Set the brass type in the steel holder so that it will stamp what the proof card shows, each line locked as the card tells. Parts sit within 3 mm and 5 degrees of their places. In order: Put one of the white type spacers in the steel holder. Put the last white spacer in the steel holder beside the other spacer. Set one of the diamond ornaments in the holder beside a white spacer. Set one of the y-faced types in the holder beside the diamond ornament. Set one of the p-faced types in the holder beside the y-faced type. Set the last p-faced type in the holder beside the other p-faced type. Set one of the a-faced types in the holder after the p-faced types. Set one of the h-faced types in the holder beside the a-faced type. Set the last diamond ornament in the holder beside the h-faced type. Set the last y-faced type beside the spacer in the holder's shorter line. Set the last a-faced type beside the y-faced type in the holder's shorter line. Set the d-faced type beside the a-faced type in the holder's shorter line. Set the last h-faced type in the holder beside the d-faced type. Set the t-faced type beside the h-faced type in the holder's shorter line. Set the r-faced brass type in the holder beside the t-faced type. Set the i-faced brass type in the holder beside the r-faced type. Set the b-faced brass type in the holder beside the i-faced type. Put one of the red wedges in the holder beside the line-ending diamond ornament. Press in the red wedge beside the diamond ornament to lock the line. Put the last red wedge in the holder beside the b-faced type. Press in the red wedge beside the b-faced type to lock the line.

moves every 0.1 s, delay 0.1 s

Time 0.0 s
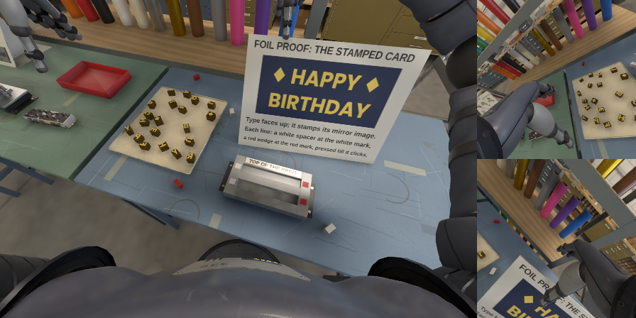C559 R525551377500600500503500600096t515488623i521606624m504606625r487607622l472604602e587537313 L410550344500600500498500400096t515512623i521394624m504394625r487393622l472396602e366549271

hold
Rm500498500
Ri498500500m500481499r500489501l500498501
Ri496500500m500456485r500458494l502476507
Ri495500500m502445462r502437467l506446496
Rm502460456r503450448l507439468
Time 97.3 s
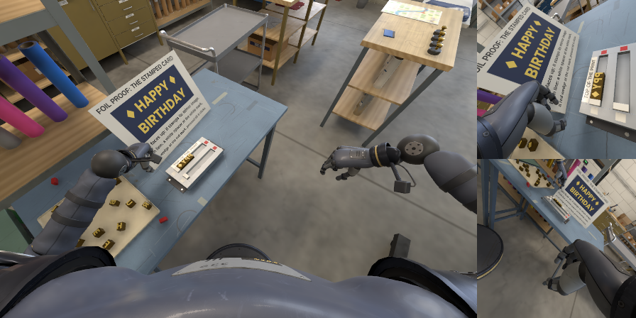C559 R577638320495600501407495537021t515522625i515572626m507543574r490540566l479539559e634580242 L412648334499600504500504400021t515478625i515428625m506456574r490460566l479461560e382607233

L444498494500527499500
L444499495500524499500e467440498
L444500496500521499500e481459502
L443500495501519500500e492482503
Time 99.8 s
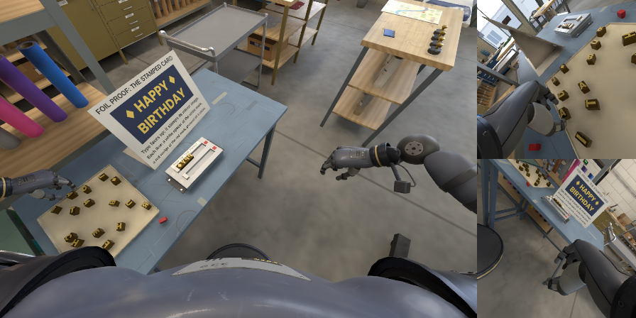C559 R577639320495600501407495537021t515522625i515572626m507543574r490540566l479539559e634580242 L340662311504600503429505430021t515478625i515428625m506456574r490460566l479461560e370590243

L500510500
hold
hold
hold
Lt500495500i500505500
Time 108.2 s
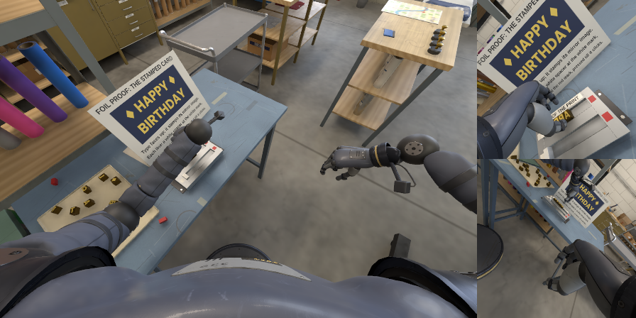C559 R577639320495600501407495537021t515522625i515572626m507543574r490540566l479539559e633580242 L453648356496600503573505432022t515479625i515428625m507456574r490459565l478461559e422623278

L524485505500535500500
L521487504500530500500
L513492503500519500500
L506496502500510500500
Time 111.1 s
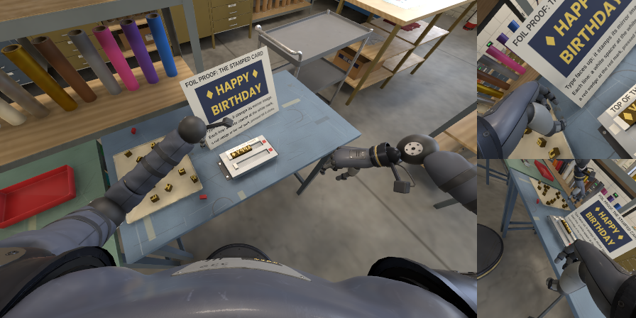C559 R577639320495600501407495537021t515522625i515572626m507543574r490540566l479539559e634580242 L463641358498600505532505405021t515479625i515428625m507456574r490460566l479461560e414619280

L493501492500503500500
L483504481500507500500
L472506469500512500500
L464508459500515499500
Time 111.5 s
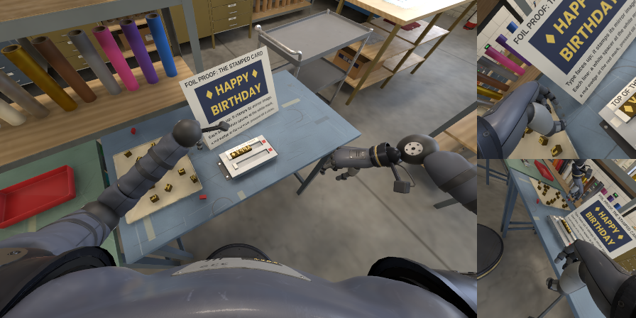C559 R577639320495600501407495537021t515522625i515572626m507543574r490540566l479539559e633580242 L458642352498600505524505403021t515479625i515428625m507456574r490460566l479461560e404618271

L460509454500517499500
L459509452500518500500e434457447
L460510453500518500500
L465514459499516499500
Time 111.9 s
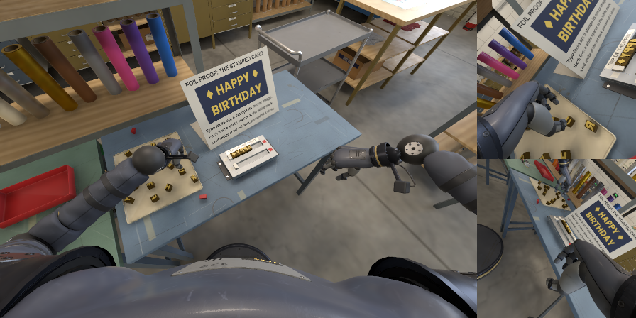C559 R577639320495600501407495537021t515522625i515572626m507543574r490540566l479539559e634580242 L441646333499600506499506400021t515479625i515428625m507456574r490460566l479461560e377601250

L471517467499513499500
L482518479500508500500
L492519490500504500500
L497515497
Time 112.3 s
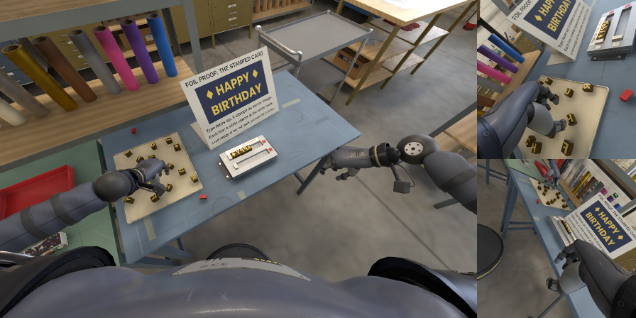C559 R577639320495600501407495537021t515522625i515572626m507543574r490540566l479539559e634580242 L431653320501600505483505402021t515479625i515428625m507456574r490460566l479461560e368587241

L499511499
L500506500
hold
hold
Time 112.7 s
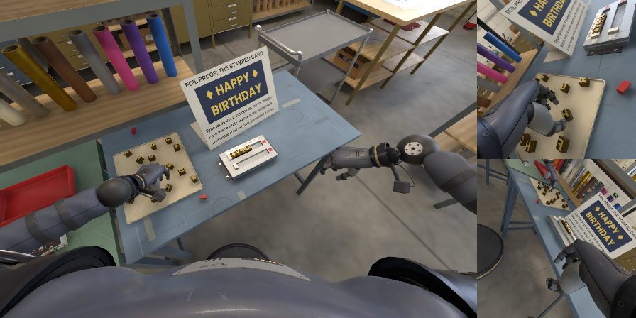C559 R577639320495600501407495537021t515522625i515572626m507543574r490540566l479539559e633580242 L431658320501600505482505402021t515479625i515428625m507456574r490460566l479461560e369588240

hold
hold
L500507499
L500514499500501500500
L500518499
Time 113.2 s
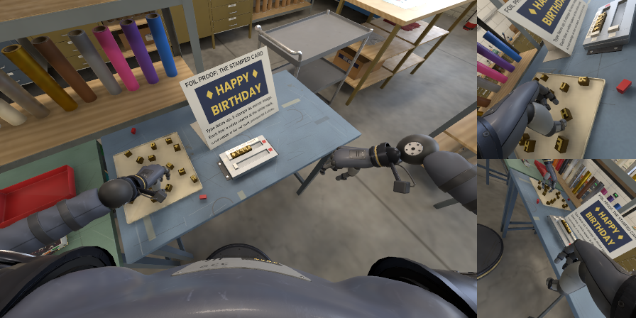C559 R577639320495600501407495537021t515522625i515572626m507543574r490540566l479539559e633580242 L431660320501600505482505402021t515479625i515428625m507456574r490460566l479461560e370590240

L500517500
L500510500
L500503500
hold
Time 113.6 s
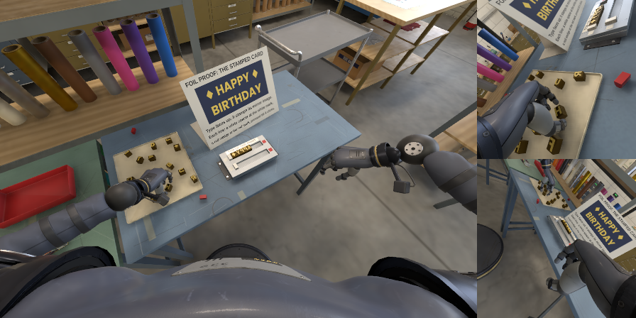C559 R577639320495600501407495537021t515522625i515572626m507543574r490540566l479539559e633580242 L431665320501600505481505402021t515479625i515428625m507456574r490460566l479461560e371593239

hold
Lt500494500i500505500
hold
Lt500494500i500505500
Lt500494500i500505500
Lt500495500i500505500
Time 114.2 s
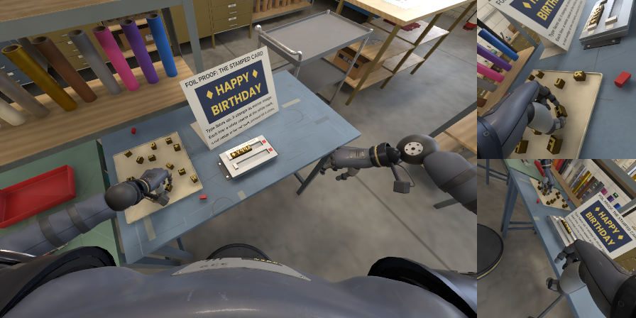C559 R577639320495600501407495537021t515522625i515572626m507543574r490540566l479539559e633580242 L431665320501600505481505402012t515472625i515434626m507456574r490460566l479461560e371593239

Lt500499500i500501500
Lt501493498i501507498m500500499r500500499l500500499
Lt501485495i502514495m500500497r500500497l500500497
Lt502480493i503518493
Lt502481494i503517494m500500497r500500497l501500497
L500491500t502481494i503518494m500500497r500500497l501499498
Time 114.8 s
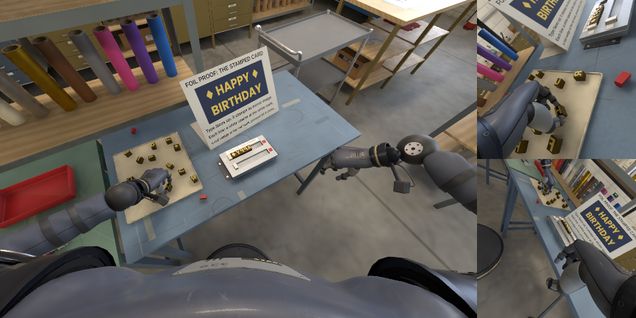C559 R577639320495600501407495537021t515522625i515572626m507543574r490540566l479539559e634580242 L431665320501600505481505402009t515470624i516436625m507456572r490460563l479461557e371593239

L500476500m500500497r500500497l501499498
L501466500m500500497r500500497l500500498
L503465501
L511472506499497500500m500500497r500499497l500500498
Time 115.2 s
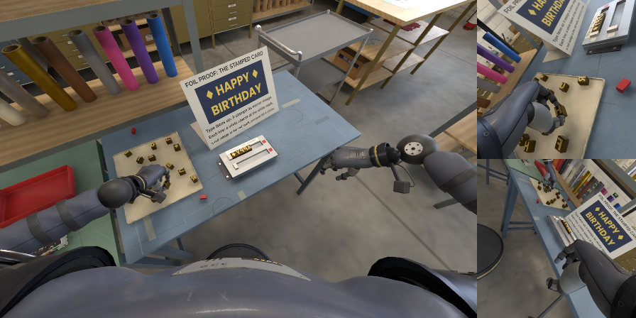C559 R577639320495600501407495537021t515522625i515572626m507543574r490540566l479539559e634580242 L431655320501600505481505402009t515470624i516436625m507456568r490460560l479460554e368586241

L524483514499494500500
L540493521500491499500m500500497l500499498
L552497528500488500500e554569533
L559499531500486500500m500499498r499499499e567564542
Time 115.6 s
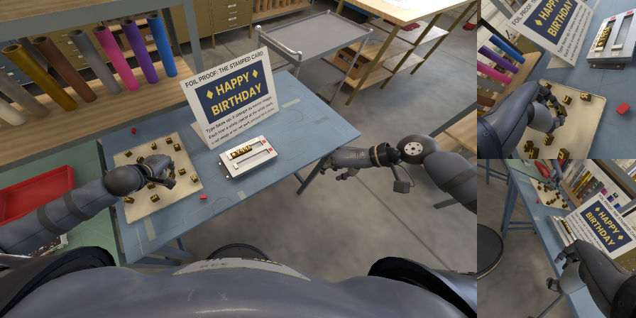C559 R577639320495600501407495537021t515522625i515572626m507543574r490540566l479539559e634580242 L443649327501600505492505400009t515470624i516436625m507456565r490459557l479459552e382607250

L561499533500486500500e573552545
L561499532500486500500m500499499l500499499e575538543
L561499531501486501500r500499499e575525542
L560499531501486501500
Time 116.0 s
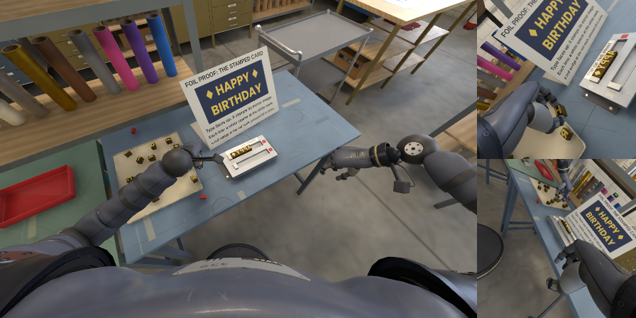C559 R577639320495600501407495537021t515522625i515572626m507543574r490540566l479539559e633580242 L469648341500600504513504401010t515470624i516436625m507455563r490458557l478459551e414624269

L560499532500487500500
L560499532500487499500
L561499531500486500500e570487532
L558501529501486500500e559476536
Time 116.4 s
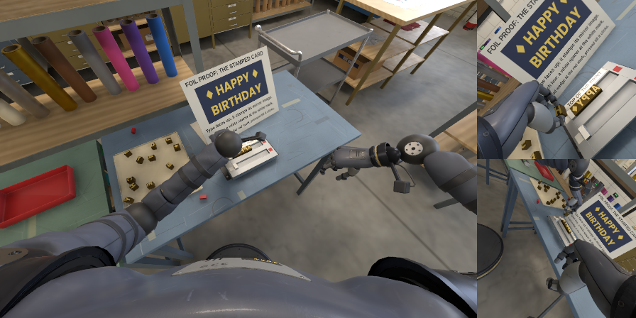C559 R577639320495600501407495537021t515522625i515572626m507543574r490540566l479539559e633580242 L494648355499600504533504406010t515470624i516436625m507455563r490458556l478458551e445623284

L552504527501488500500e547467537
L538507521501491499500e533469530
L521509513500494499500e518479519
L508510506e506489510
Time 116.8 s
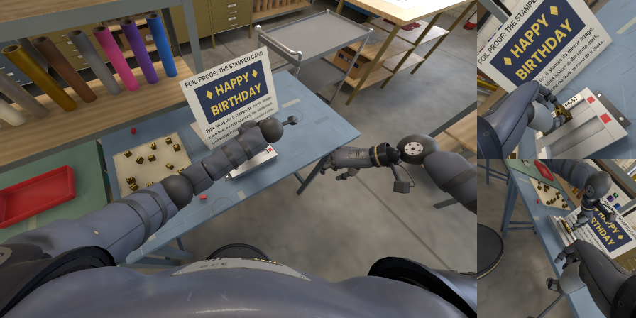C559 R577639320495600501407495537021t515522625i515572626m507543574r490540566l479539559e633580242 L514650365497600504548505412010t515470624i516436625m507455563r490458556l478458551e460611296

L502508502e499495506
L500505500e497498503
hold
hold
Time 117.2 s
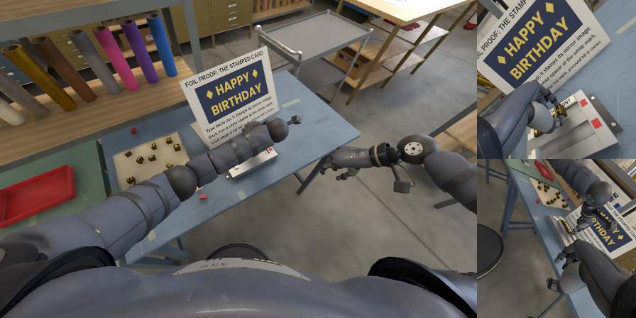C559 R577639320495600501407495537021t515522625i515572626m507543574r490540566l479539559e634580242 L516653366498600504549505413010t515470624i516436625m507455563r490458556l478458551e461609298

Lt503481494r500499500
hold
hold
L498503500501498500500
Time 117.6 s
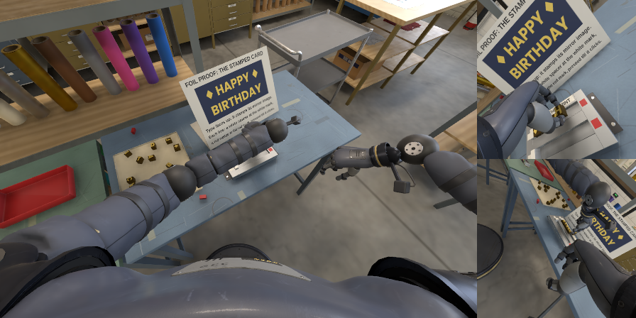C559 R577639320495600501407495537021t515522625i515572626m507543574r490540566l479539559e633580242 L516653366498600504549504413010t515470624i516436625m507455563r490457556l478458551e460609298

L498506500501496500500e501497502
L499509500e501496504
L499508501e499497504
L497507499e497499504
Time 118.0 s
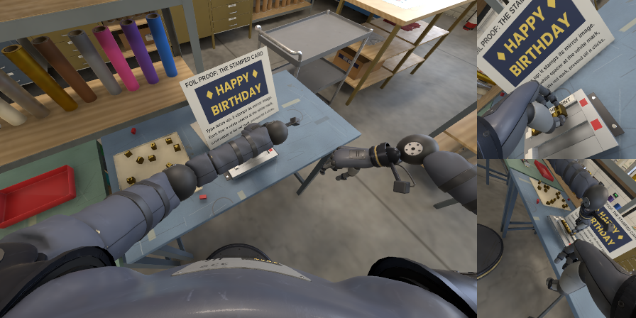C559 R577639320495600501407495537021t515522625i515572626m507543574r490540566l479539559e633580242 L515657366498600505552505415010t515470624i516436625m507455563r490457556l478458551e460608299

L497504499e495498503
L497504498500500500500e496498503
L498504499e497498503
L499503499e497498504
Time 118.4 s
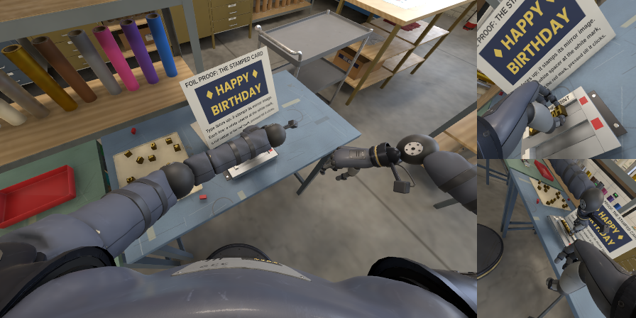C559 R577639320495600501407495537021t515522625i515572626m507543574r490540566l479539559e633580242 L514659366497600505552505415010t515470624i516436625m507455563r490457556l478458551e459608300

L499502499e497497504
L499501499e497496504
L499501499e498497503
Le499498502
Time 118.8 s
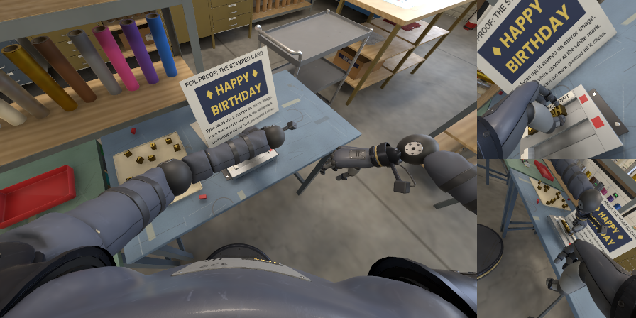C559 R577639320495600501407495537021t515522625i515572626m507543574r490540566l479539559e633580242 L514660365497600505552505415010t515470624i516436625m507455563r490457556l478458551e457606302

hold
L500501500
hold
hold
Lt502486496i501514496
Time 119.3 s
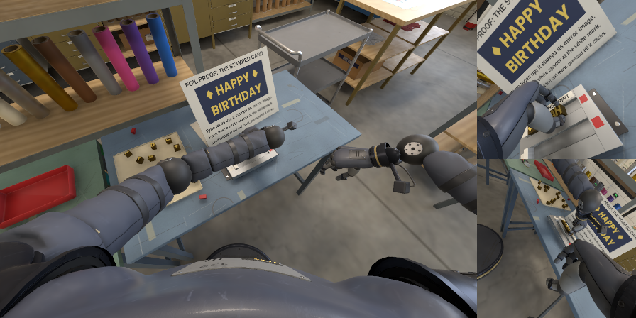C559 R577639320495600501407495537021t515522625i515572626m507543574r490540566l479539559e633580242 L514660366498600505552505415010t515470624i516436625m507455563r490457556l478458551e457606302

Lt501495499i500505499
Lt500501500i500499500
Lt500502500i501498500
L499501499t500504500i501498500
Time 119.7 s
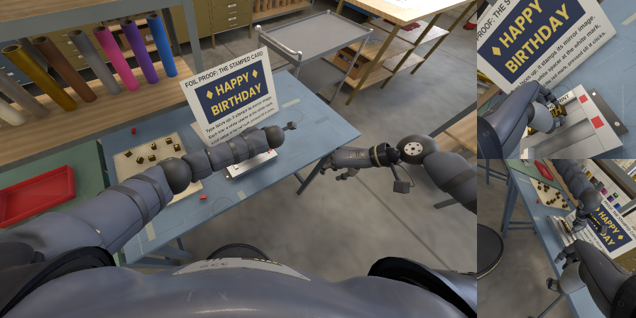C559 R577639320495600501407495537021t515522625i515572626m507543574r490540566l479539559e633580242 L514660366498600505552505415012t515471624i516433625m507455563r490457556l478458551e457606302

Lt500505500i500497500
Lt499509500i499495500m500501505r500502503l500502504
Lt499509500i499496500m500500506r500501503l500501503
Lt499508501i499499500m500500506r500502506l501502506
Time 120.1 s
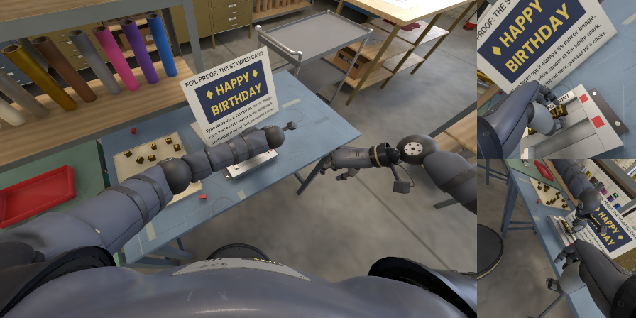C559 R577639320495600501407495537021t515522625i515572626m507543574r490540566l479539559e633580242 L513660365498600505552505415020t515476624i516428625m507456567r490458559l478460554e457606302

Lt500506501m499500506r500500504l500500503
L500499500r500500504l500500503
L500490500m500500502r500500502l500500502e497494506
L500479500i500499500m500500502r500500502e494489511
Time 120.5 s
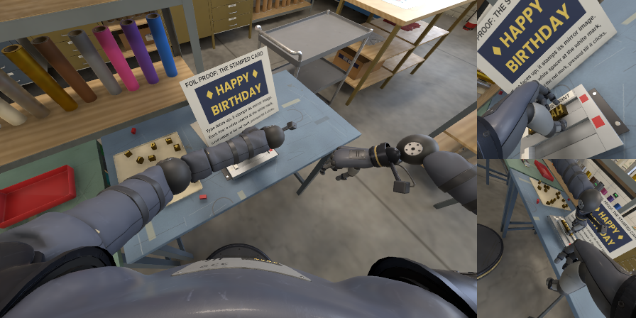C559 R577639320495600501407495537021t515522625i515572626m507543574r490540566l479539559e633580242 L514659365498600504552505415024t515482625i515428625m506456573r490459563l478460558e456605303

L498474500500501500500t500498500i500499500e492492509
L492477498500504500500t500497500i500500499r500501502l501500501
L478484493500513500500t500497500i500501500
L461492489500522500500
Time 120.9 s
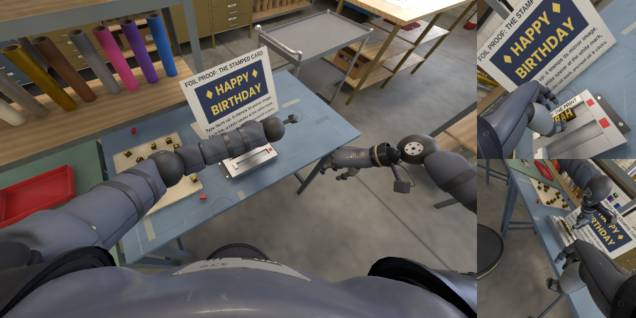C559 R577639320495600501407495537021t515522625i515572626m507543574r490540566l479539559e633580242 L509649364498600505544506410023t515480625i515428625m506456574r490460566l479460559e447603305

L444499486500531500500
L434500486500537500500e400489483
L430501488499540500500e400475476
L431500493499540500500e409465471
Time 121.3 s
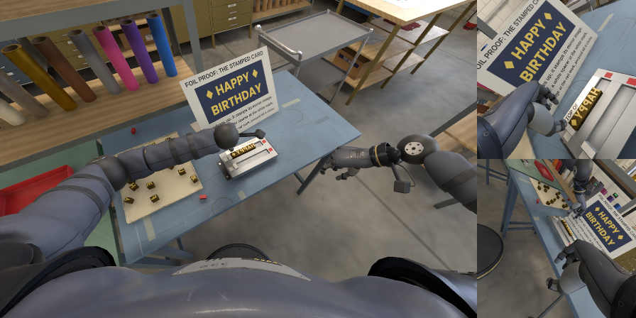C559 R577639320495600501407495537021t515522625i515572626m507543574r490540566l479539559e634580242 L484649358500600506494505400022t515479625i515428626m506456574r490460566l479460559e408600298

L435500498499538500500e425459470
L438500503499536499500e442456474
L447499507500530499500e460460482
L457499509500524499500
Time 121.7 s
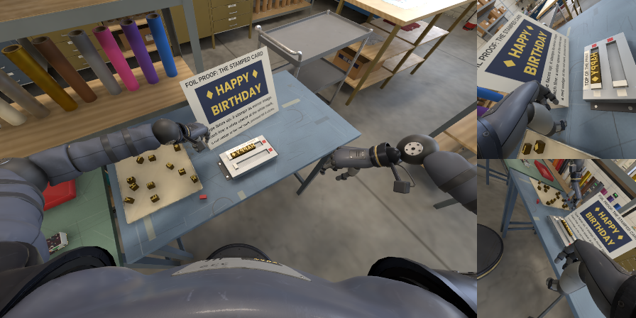C559 R577639320495600501407495537021t515522625i515572626m507543574r490540566l479539559e634580242 L458649358502600504445505416022t515479625i515428626m506456574r490460566l479460559e382583288

L464499509500520499500
L466499510500519499500
L466501511500519500500
L467504512500519500500
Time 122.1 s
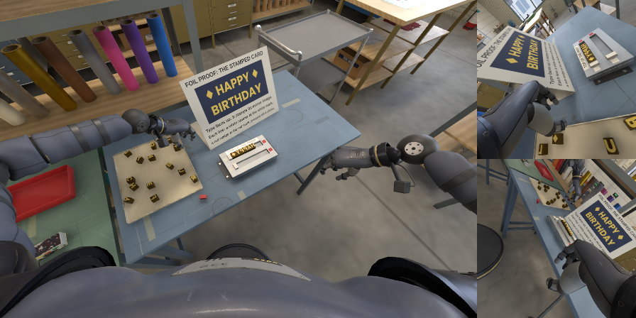C559 R577639320495600501407495537021t515522625i515572626m507543574r490540566l479539559e633580242 L443649362503600503424505435022t515479625i515428626m506456574r490460566l479460559e378575286

L468506512500520500500e506515500
L472509510500519499500e510521502
L480514507500514499500
L488517505500508500500
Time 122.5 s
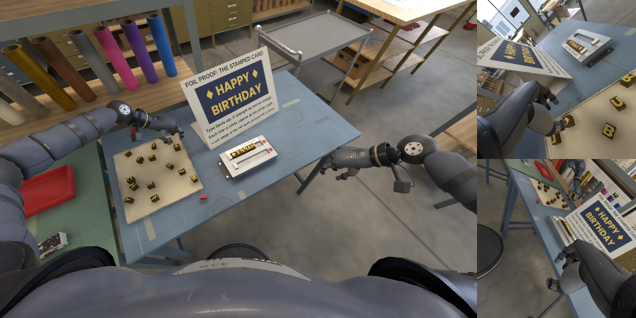C559 R577639320495600501407495537021t515522625i515572626m507543574r490540566l479539559e634580242 L431653366505600502410506457022t515479625i515428626m506456574r490460566l479460559e382582287

L495514502
L499510500
L500505500
hold
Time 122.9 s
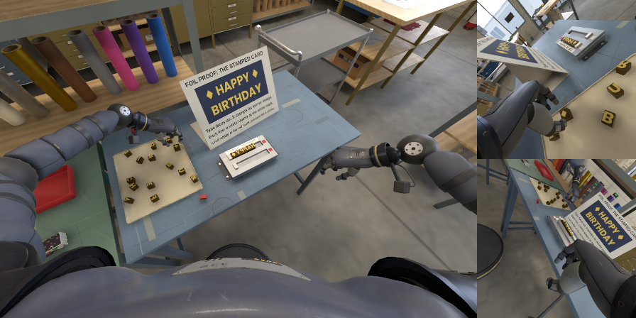C559 R577639320495600501407495537021t515522625i515572626m507543574r490540566l479539559e633580242 L430657367505600502409505459022t515479625i515428626m506456574r490460566l479460559e384584288

hold
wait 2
L500507501500503500500
L500514502500504500500
L500518501500503500500
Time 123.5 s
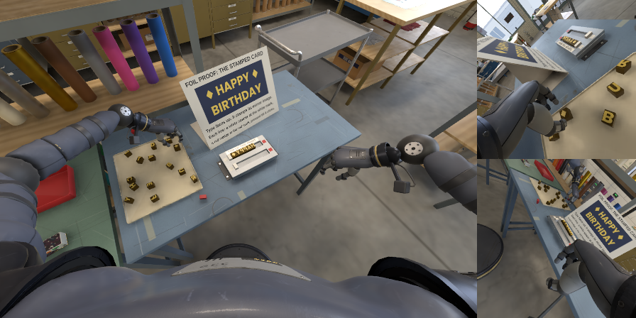C559 R577639320495600501407495537021t515522625i515572626m507543574r490540566l479539559e634580242 L430659367505600502408505462022t515479625i515428626m506456574r490460566l479460559e386586290

L500516501
L500510500
hold
hold
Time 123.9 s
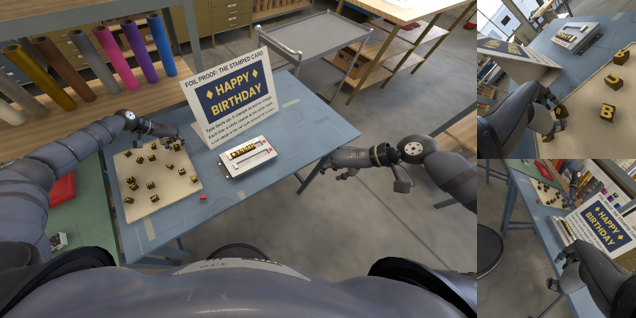C559 R577639320495600501407495537021t515522625i515572626m507543574r490540566l479539559e633580242 L430665368505600502407505463022t515479625i515428626m506456574r490460566l479460559e388589290

hold
Lt500494500i500505500
hold
Lt500494500i500506500
Lt500494500i500506500
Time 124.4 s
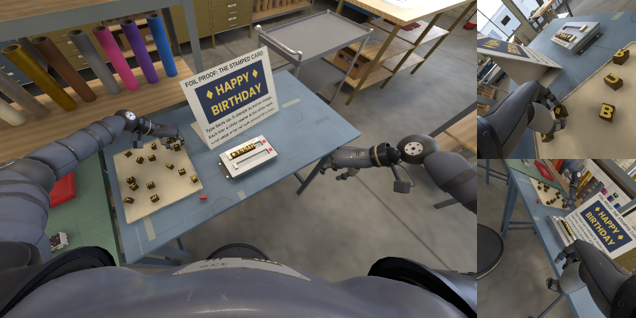C559 R577639320495600501407495537021t515522625i515572626m507543574r490540566l479539559e633580242 L430665368505600502407505463015t515474625i515432626m506456574r490460566l479460559e388589290

Lt500495500i500506500
Lt500498499i500502499
Lt501492497i501509497m500501499r500500499l500500499
Lt501485495i502515495m500500497r500500497l500500497
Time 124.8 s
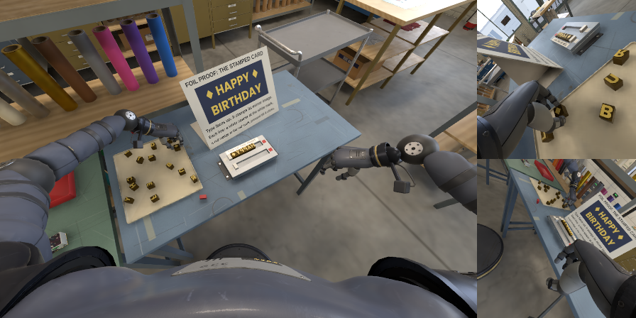C559 R577639320495600501407495537021t515522625i515572626m507543574r490540566l479539559e633580242 L430665368505600502407505463011t515472625i515435625m506456574r490460566l479460559e388589290

Lt502481494i503518494
Lm500500497r500500497
L500491500i503518494m500500497r500500497l501499498
L500477500m500500497l501499498
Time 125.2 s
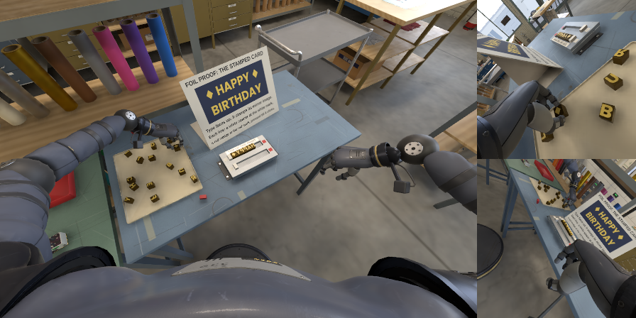C559 R577639320495600501407495537021t515522625i515572626m507543574r490540566l479539559e634580242 L430664367505600502407505463009t515470624i516436625m506456570r490460562l479460556e387588290

L500467500m500500497r500500497l500499498
L502464499500499500500e487481497
L510471496500494500500m500500497r500499497l500500498e487483495
L523482492500486500500e487486492
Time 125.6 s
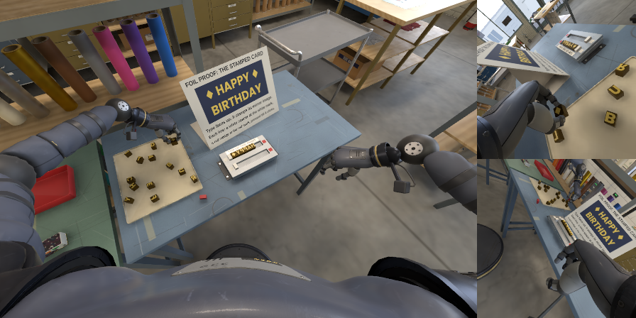C559 R577639320495600501407495537021t515522625i515572626m507543574r490540566l479539559e634580242 L432650367504600502409505460010t515471624i516436625m506456567r490460559l479459554e382581288

L534492489500481500500m500500497l500499498
L537496489500480500500m500500497r499499498
L538498490500480500500
L538500490500479499500e505506503
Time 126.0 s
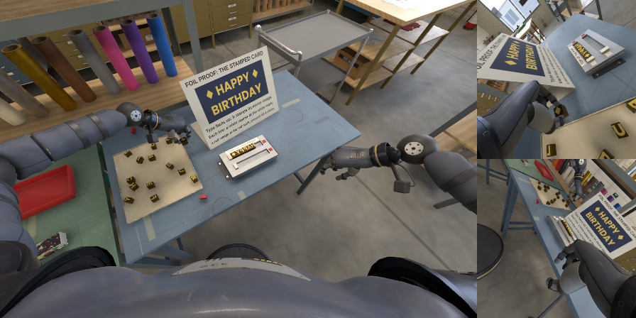C559 R577639320495600501407495537021t515522625i515572626m507543574r490540566l479539559e634580242 L446648363503600503424504436010t515471624i516436625m506456563r490458556l478458552e380577287

L540500492500478499500m500499500r500498499l500500499
L541500494500478500500
L544499496500476500500
L553499497500471500500
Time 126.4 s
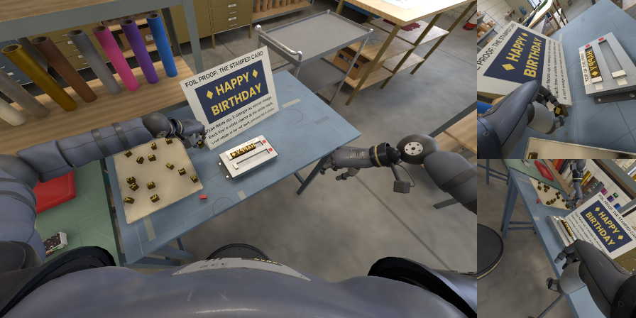C559 R577639320495600501407495537021t515522625i515572626m507543574r490540566l479539559e634580242 L464649360502600504448504415010t515471624i516436625m506455563r490457555l478458551e387586291

L562499500501467500500
L566499504501465500500
L566500507500464501500e584528527
L565500511500464501500e593517525
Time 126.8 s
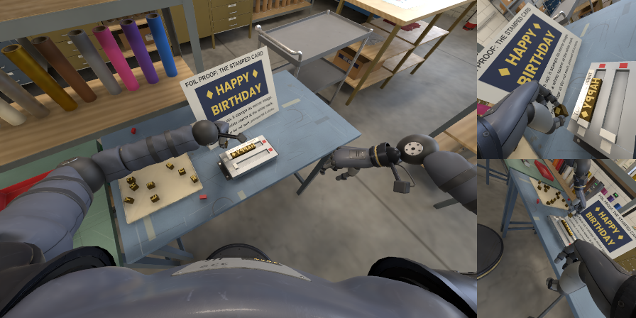C559 R577639320495600501407495537021t515522625i515572626m507543574r490540566l479539559e634580242 L491648361501600505496505400010t515471624i516436625m506455563r490457555l478458551e416602301

L564500514500465501500e598508518
L558504515500468501500e594498510
L548509514500473501500e582484508
L530513509500482501500e555481506
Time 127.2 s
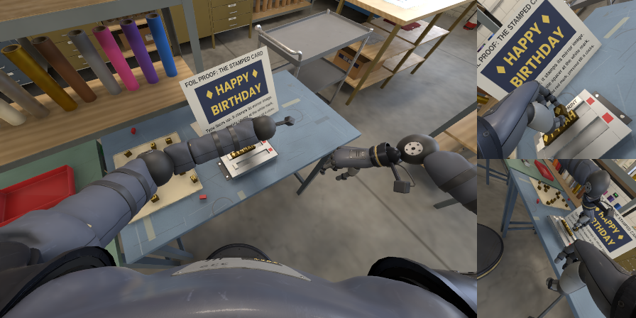C559 R577639320495600501407495537021t515522625i515572626m507543574r490540566l479539559e633580242 L516651368498600504541505409010t515471624i516436625m506455563r490457555l478458551e454601307

L514514505500491501500e530486503
L503513502500496500500e512493502
L500510501e504496502
L499505500
